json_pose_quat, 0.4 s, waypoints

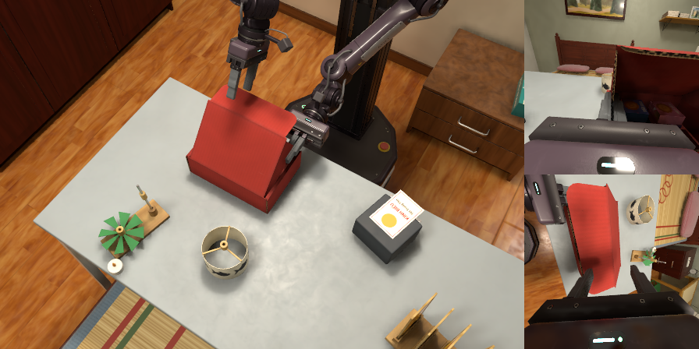R 490 -65 255, 51 4 -86, 86 3 51, 68. L 516 86 118, 100 3 -6, 3 -100 -1, 2. Base. Camera 1103 429 1205, -41 -29 -87, -55 83 -2
{"right": {"position": [0.490, -0.065, 0.255], "rotation": [0.177, 0.668, 0.696, 0.196], "gripper": 0.068}, "left": {"position": [0.516, 0.086, 0.118], "rotation": [0.011, -0.727, -0.007, -0.686], "gripper": 0.002}, "base": [0.000, 0.000, 0.000]}

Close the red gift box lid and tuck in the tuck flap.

{"right": {"position": [0.496, -0.066, 0.254], "rotation": [0.168, 0.676, 0.697, 0.174]}, "left": {"rotation": [0.011, -0.727, -0.008, -0.687], "gripper": 0.000}}
